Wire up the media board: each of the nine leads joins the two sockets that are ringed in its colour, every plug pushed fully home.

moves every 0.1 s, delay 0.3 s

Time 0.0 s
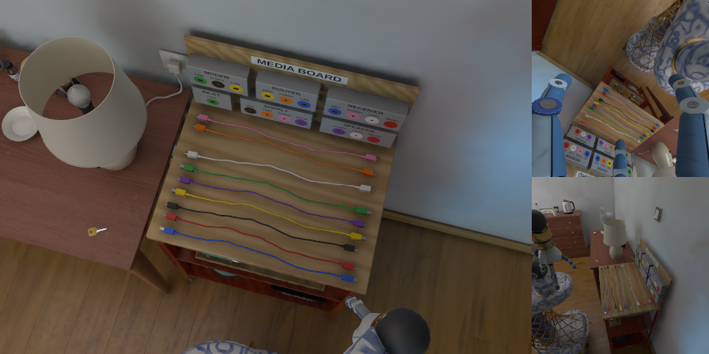C571 R550762263499600500401499512142t500418647i571541647m429541647e486706214

hold
R494500510t500506500i495497500m505497500
R483500524t500512500i490494500m510494500
R475500536t500511500i490494500m510494500
R471500541t500509499i491495499m509495499
R473500539t500506500i491495500m509495500
R478500533t500505500i490495500m510495500
R486500521t500506500i490494500m510494500
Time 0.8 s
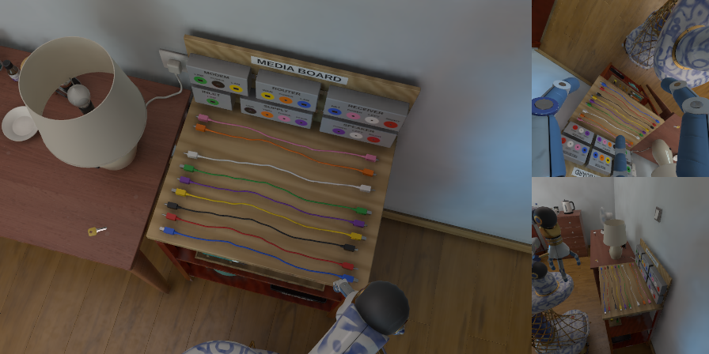C571 R542762274500600499401500512124t500430647i561535647m440535647e487706215

R493500509t500507500i490494500m510494500
Rt500508500i490494500m510494500
Rt500508500i490494500m510494500
Rt500508500i490494500m510494500
Rt500508500i490494500m510494500
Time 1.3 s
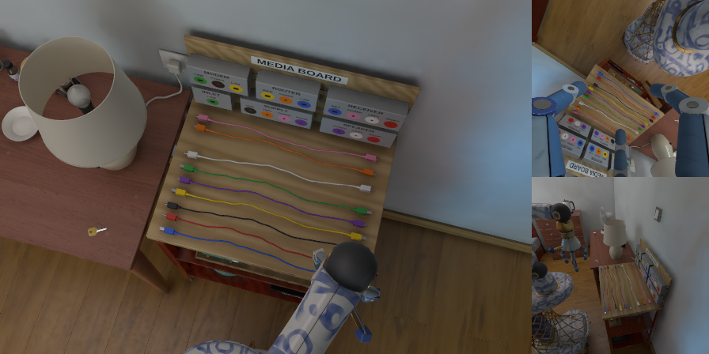C571 R534762286500600499401500512099t500439647i548528647m452528647e488706220

Rt500509500i489494500m511494500
Rt500510500i489494500m511494500
Rt500512500i489494500m511494500 B501501500
Rt500512500i489494500m511494500 B508505500
Rt500512500i493496500m507496500 B519512500
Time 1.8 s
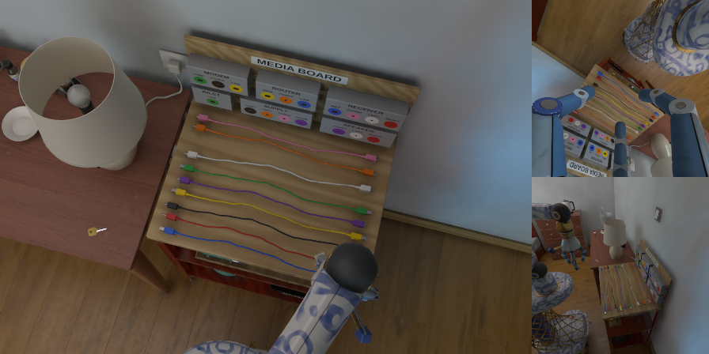C571 R534762286499600500401499512064t500453647i531518647m469518647e488706220

Rt500513500i495497500m505497500 B530519500
Rt500513500i496498500m504498500 B534522500
Rt500502499i496498498m504498498 B532521500
Rt500513494i481489490m519489490 B525516500
Rt500504500i499499500m501499500 B514509500
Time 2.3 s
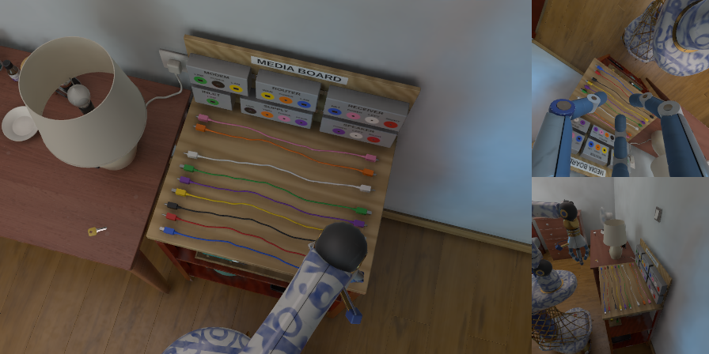C571 R529762295499600500401499512033t500472647i520511647m480511647e484706228

Rt500511497i489494495m511494495
Rt500521489i478487483m522487483
Rt500499501i503502502m497502502
R500500501t500491505i512508506m488508506
hold
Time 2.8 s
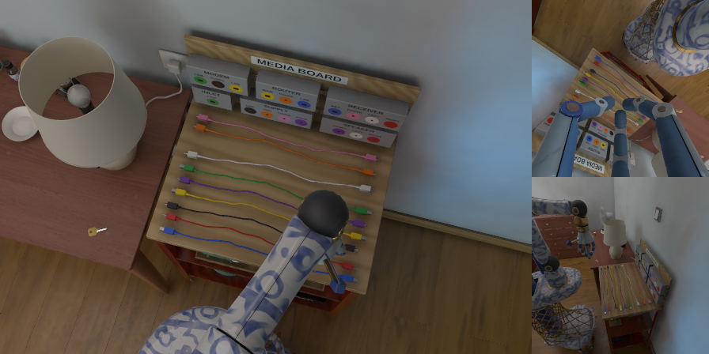C571 R524762305499600500401499512007t500485644i508505642m492505642e478706239

Ri508505503m492505503
Ri503502501m497502501
hold
hold
hold
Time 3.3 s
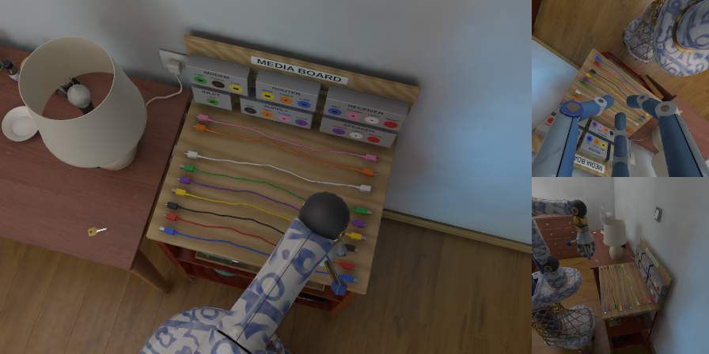C571 R525762305499600500401499512024t500480647i517510647m483510647e478706239

R499501500500501501500
R497504499500503502500
R494509499501506503500
R491513498502509504500
R487517497502512506500
R483521496501516508500
R479524496501519510500
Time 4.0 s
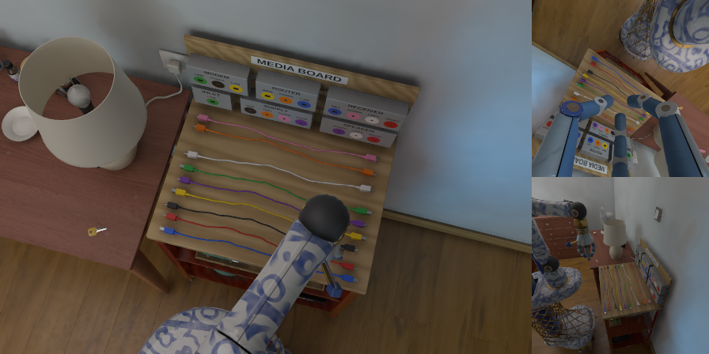C571 R523765304496600501402496518024t500480647i517510647m483510647e478706238

R476528495501523512500
R477531494500527512500
R487536493498529506500
R513538496497526493500
R544529501498517478500e501500503
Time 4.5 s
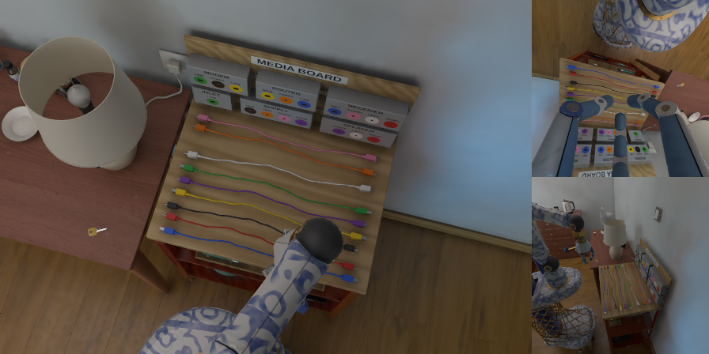C571 R512778302480598507416480550024t500480647i517510647m483510647e477706234

R563515508500507469500e505499505
R570501517503499464500e507499507
R568489527505493463500e506498509
R562478538508488463500e506499510
R553471548510484464500e505499510
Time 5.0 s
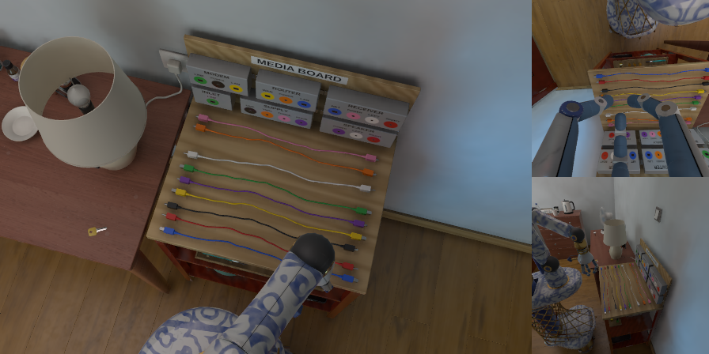C571 R529793303511599509434501575024t500480647i517510647m483510647e476706234

R538466558512478466500e505500511
R520465568513473470500e504500512
R499467573512467474500e504500513
R477473574510462479500e503500514
R455482572507458484500e502500515
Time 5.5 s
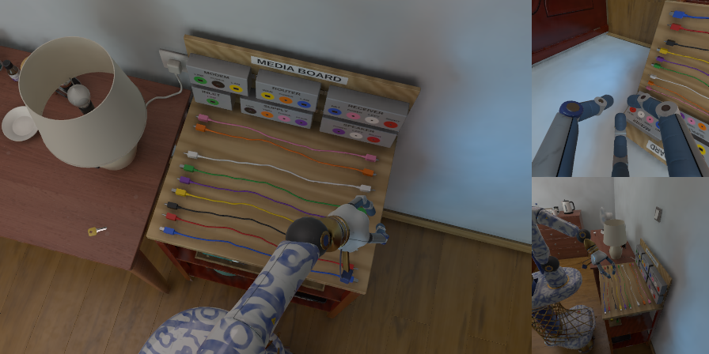C571 R558780327559572535426532558024t500480647i517510647m483510647e480706241

R432495568504454492500
R412508559501452502500
R402515546501455513500
R401517533500462526500
R412519521495474540500
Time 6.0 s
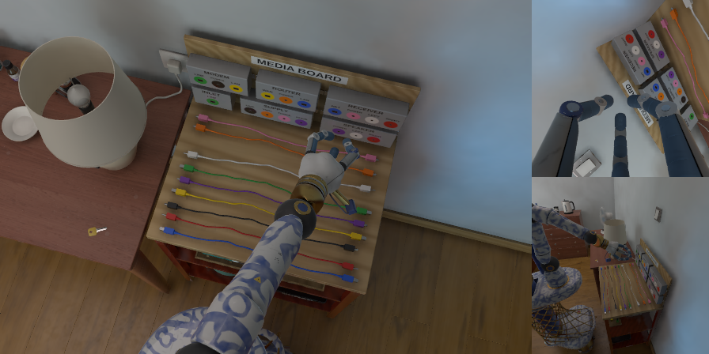C571 R535772366531551580412547504024t500480647i517510647m483510647e481706249

R438522509486491546500e507508536
R466525502480505542500e510508528
R485525498477512537500e510507523
R491525496475515534500e509507521
R493525495474516531500e509507518
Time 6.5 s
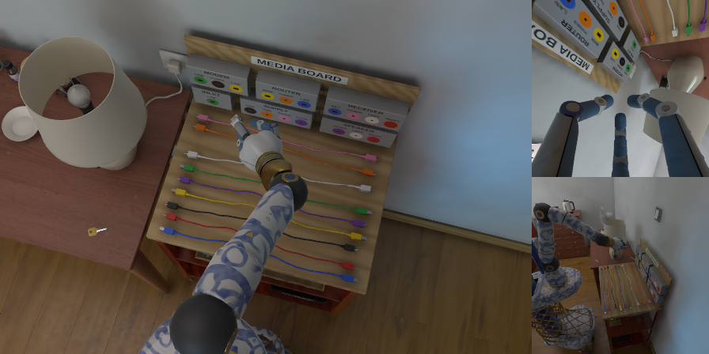C571 R491783378464554576407487465024t500480647i517510647m483510647e481708266

R494524494473516529500e509508517
R494522494474516527500e510508515
R495520494474516525500e510507514
R495518493475516524500e510507513
R496517493476515522500e510507512
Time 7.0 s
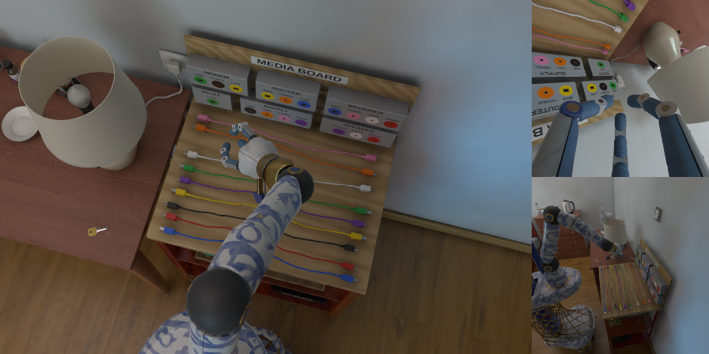C571 R486796375449561561429430510024t500480647i517510647m483510647e486712276

R496516493477514519500e510507510
R497514493477513517500e509507509
R497512493479512516500e508506508
R497511493481511514500e508505507
R498509494483510512500e507505506
